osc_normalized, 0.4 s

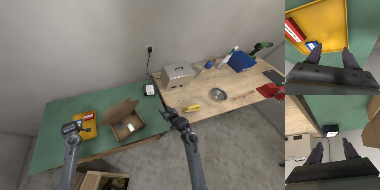R 495 -215 187, 78 20 -59, -24 97 0, 58. L 433 461 95, 9 32 -94, -96 27 0, 61. Base. Camera 227 -10 875, 51 -8 -86, -15 -99 0

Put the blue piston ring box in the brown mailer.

[0.000, 0.000, 0.000, 0.000, 0.000, 0.000, -0.24, 0.428, 0.191, -0.098, 0.003, -0.007, 0.433, -0.53, 0.000, 0.000, 0.000]
